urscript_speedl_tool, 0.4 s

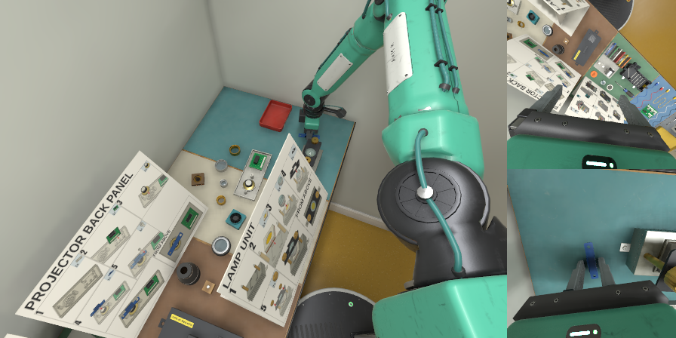R 161 837 633, 1 100 0, -17 0 -99, 27. L -258 380 -82, 0 100 0, 8 0 -100, 110. Base. Camera 853, -5 86 50, 100 6 0

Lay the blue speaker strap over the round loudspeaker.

speedl(in_tool([0.000, 0.000, 0.000, 0.00, 0.00, 0.00]), a=5) # right
rq_move(255) # right
speedl(in_tool([0.000, 0.000, 0.000, 0.00, 0.00, 0.00]), a=5) # left
rq_move(0) # left
set_base([0.000, 0.000, 0.000])
